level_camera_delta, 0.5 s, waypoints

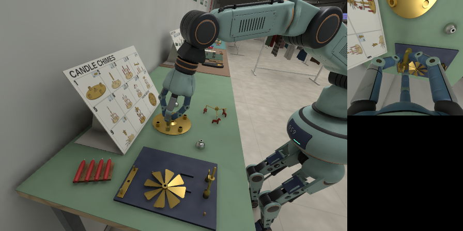R 7 280 427, -22 98 -1, 73 15 -67, 13, tips 0 -13 146, 14 9 146, -12 7 146. Base. Camera 423, 4 55 84, 100 -8 0

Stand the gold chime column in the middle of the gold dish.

R520515625506459502488t500509495i486492493m513492492
